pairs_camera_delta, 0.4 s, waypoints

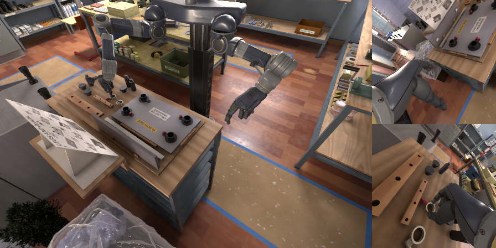R -471 -193 1094, 4 66 75, -76 -46 45, 13, tips 15 27 124, 15 66 125, 7 44 74, -10 40 66, -21 39 59. L 223 -35 739, 4 66 75, 92 -32 24, 96, tips 15 12 123, 23 -106 124, 6 -106 125, -10 -40 66, -22 -39 60. Base. Camera 1605, -4 -67 -75

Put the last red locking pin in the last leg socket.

R: position x=-21 y=+4 z=+31 rotation rx=-0.2 ry=+4.8 rz=+5.4 grip=+1 thumb thumb_x=+0 thumb_y=-1 thumb_z=+0 index index_x=+0 index_y=+1 index_z=+0 middle middle_x=+0 middle_y=+0 middle_z=+0 ring ring_x=+0 ring_y=+0 ring_z=+0 little little_x=+0 little_y=+0 little_z=+0 | L: position x=+0 y=+0 z=+0 thumb thumb_x=+0 thumb_y=+0 thumb_z=+0 index index_x=+0 index_y=+0 index_z=+0 ring ring_x=+0 ring_y=+0 ring_z=+0 little little_x=+1 little_y=+1 little_z=+0 | base forward=+0 left=+0 turn_left=+0.0
